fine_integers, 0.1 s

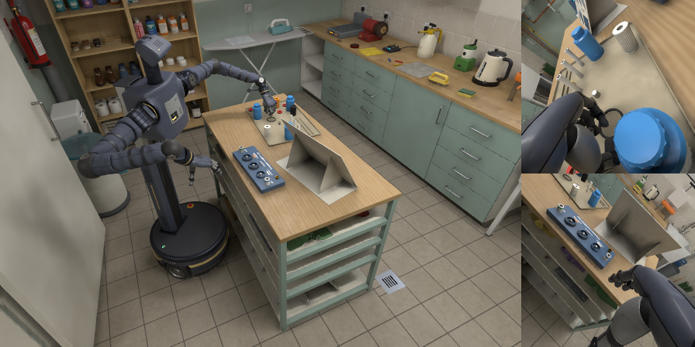R 432 -363 1093, 1 0 -100, 56 83 0, 96, tips 15 -12 123, 21 106 124, 4 106 125, -13 107 122, -28 104 102. L 439 564 878, 0 0 -100, -77 64 0, 7, tips 17 -31 107, 18 -63 108, 6 -43 74, -10 -40 66, -21 -39 59. Base. Camera 994 -1260 1930, -26 73 -63, 96 29 -5
43163,-36300,109329,9257,29974,39,9600,1499,-1200,12308,2109,10567,12423,397,10620,12530,-1253,10669,12162,-2814,10436,10223,43917,56377,87806,13247,-28459,-23,717,1730,-3108,10670,1773,-6305,10760,614,-4345,7396,-957,-4015,6606,-2104,-3897,5922,0,0,0

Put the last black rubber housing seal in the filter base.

43184,-36260,109334,9256,29977,34,9600,1493,-1192,12310,2112,10562,12425,393,10616,12531,-1256,10666,12164,-2816,10434,10224,43950,56363,85771,13256,-28459,-33,710,1734,-3102,10671,1747,-6331,10739,653,-4368,7421,-962,-4018,6605,-2083,-3891,5927,-12,3,1
